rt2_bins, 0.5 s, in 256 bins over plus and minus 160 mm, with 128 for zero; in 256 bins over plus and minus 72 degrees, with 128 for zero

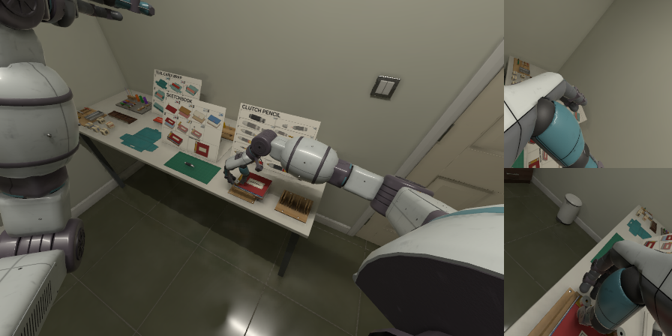R 652 -183 83, 1 -2 -100, 58 82 -1, 22, tips 21 37 153, 34 79 155, 9 79 155. L 717 18 692, 47 -83 -30, -86 -51 4, 119, tips 21 14 152, 30 -130 154, 6 -130 154. Base. Head -22 46. Camera 102 -30 749, 64 -26 -72, -38 -93 0

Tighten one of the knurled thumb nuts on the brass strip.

0 129 128 127 128 128 213 208 128 128 128 128 128 128 128 128 128 128 128 128 128 128 128 0 128 128 128 128 128 128 128 128 128 128 128 128 128 128
